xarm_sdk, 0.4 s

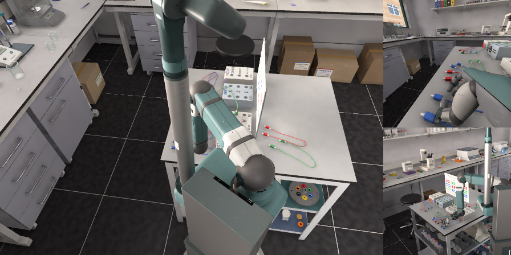R 225 526 10, -31 59 -74, 89 46 0, 12, tips 17 27 107, 17 66 108, 6 44 74. Base. Camera -366 -159 1173, 46 45 -76, 66 -75 -5
arm.set_servo_cartesian([225.3, 526.1, 9.6, -179.8, -41.9, 117.0])
arm.set_gripper_position(111)
arm.move_thumb(17.4, 27.4, 106.6)
arm.move_index(17.4, 65.8, 107.6)
arm.move_middle(6.4, 43.9, 74.2)
base.move(0.0, 0.0, 0.0)

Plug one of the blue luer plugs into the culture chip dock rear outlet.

arm.set_servo_cartesian([217.3, 541.3, 2.0, -180.0, -41.8, 118.5])
arm.set_gripper_position(110)
arm.move_thumb(17.1, 27.1, 106.6)
arm.move_index(17.4, 66.3, 107.7)
arm.move_middle(6.4, 44.0, 74.3)
